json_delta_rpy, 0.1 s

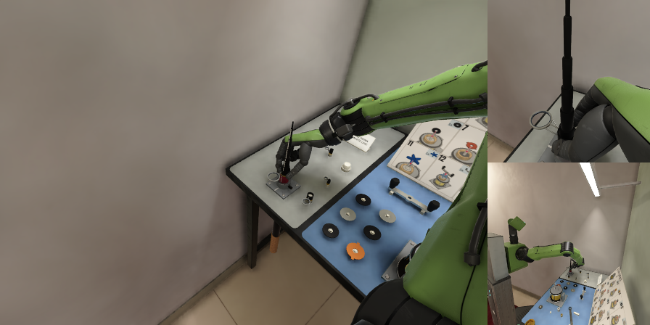R 462 -354 57, -19 49 -85, 93 38 1, 7, tips 21 31 124, 16 61 125, 6 46 62, -10 43 56. Base. Head -27 44. Camera 123 -62 519, 64 -32 -70, -46 -89 -2

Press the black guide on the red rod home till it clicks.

{"arm": {"position": {"x": 0.7, "y": 1.3, "z": 1.5}, "rotation": {"roll": 0.5, "pitch": -0.1, "yaw": -0.1}, "grip": 0.00}}
